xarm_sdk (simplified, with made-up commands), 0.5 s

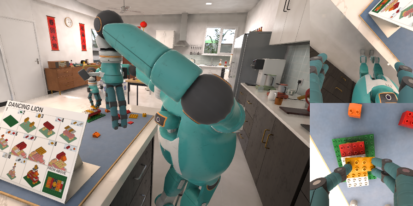R 396 -605 108, -1 -1 -100, -51 86 0, 37, tips 0 -27 145, 12 28 147, -12 27 146. L 415 146 322, 0 0 -100, 0 -100 0, 126, tips 0 75 145, 12 -74 147, -12 -74 147. Base. Camera 506 598 502, -43 -85 -31, -90 44 4
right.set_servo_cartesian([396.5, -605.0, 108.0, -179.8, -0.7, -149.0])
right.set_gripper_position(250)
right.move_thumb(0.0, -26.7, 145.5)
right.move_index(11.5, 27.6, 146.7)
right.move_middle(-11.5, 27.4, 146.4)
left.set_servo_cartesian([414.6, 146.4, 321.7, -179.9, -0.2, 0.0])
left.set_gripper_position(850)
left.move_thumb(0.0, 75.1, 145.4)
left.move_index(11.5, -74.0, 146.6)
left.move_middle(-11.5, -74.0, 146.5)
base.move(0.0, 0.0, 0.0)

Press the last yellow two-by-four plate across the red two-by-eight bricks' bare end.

right.set_servo_cartesian([381.9, -632.8, 99.9, -180.1, -1.1, -144.1])
right.set_gripper_position(151)
right.move_thumb(0.0, -14.7, 142.3)
right.move_index(11.5, 18.6, 144.7)
right.move_middle(-11.5, 19.4, 144.4)
left.set_servo_cartesian([414.6, 146.5, 321.7, -179.9, -0.2, 0.0])
base.move(0.2, 0.1, 0.0)
